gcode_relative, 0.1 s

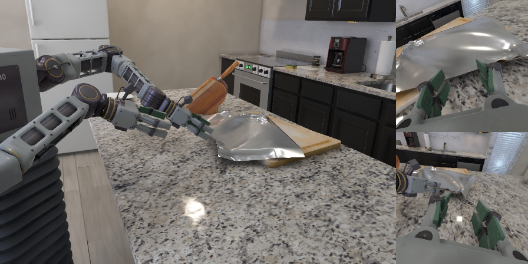R 525 226 169, 65 66 -39, 65 -74 -18, 57. L 564 506 69, 74 41 -54, 49 -87 0, 70. Camera 986 -602 476, -36 87 -33, 92 38 1

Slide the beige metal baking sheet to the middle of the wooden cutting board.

T2 G91 G1 X7.9 Y7.5 Z0.4
